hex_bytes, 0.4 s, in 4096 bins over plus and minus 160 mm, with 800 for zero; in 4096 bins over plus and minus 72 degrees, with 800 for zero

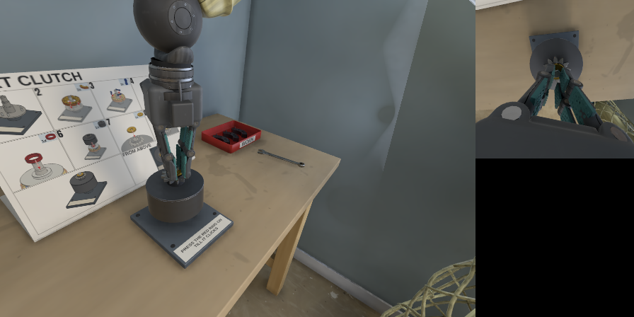R -92 225 348, 0 100 0, 87 0 50, 12. Camera 375, 5 50 86, 100 -10 0

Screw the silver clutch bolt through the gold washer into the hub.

83B7878027F8801D5BEAF
